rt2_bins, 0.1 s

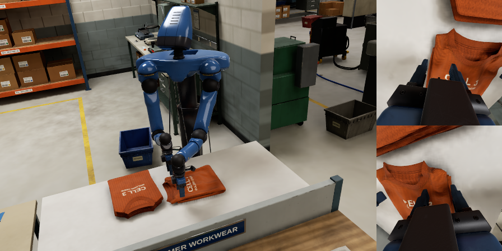R 454 -6 875, 15 9 -98, -84 -52 -18, 56. L 640 107 873, -7 -4 -100, -87 -49 8, 56. Base. Camera 2029 563 2022, -86 -23 -45, -22 97 -8

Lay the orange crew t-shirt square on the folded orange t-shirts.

0 127 127 125 128 128 128 102 128 128 126 128 128 128 102 128 128 128
